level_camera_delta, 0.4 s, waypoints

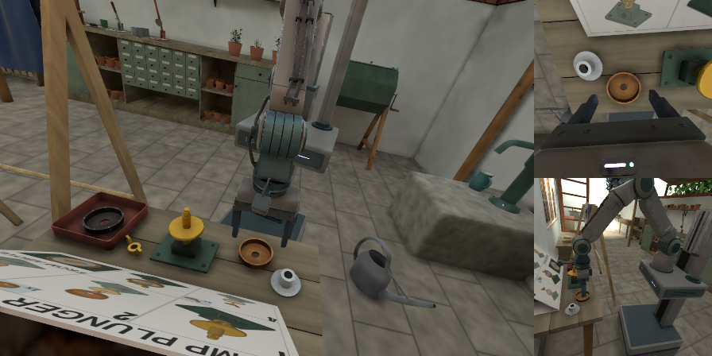R 47 359 366, 1 100 0, -99 1 12, 92. Base. Camera 424, 9 51 85, 99 -17 0

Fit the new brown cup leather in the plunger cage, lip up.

R499551499499498500500 B500500500
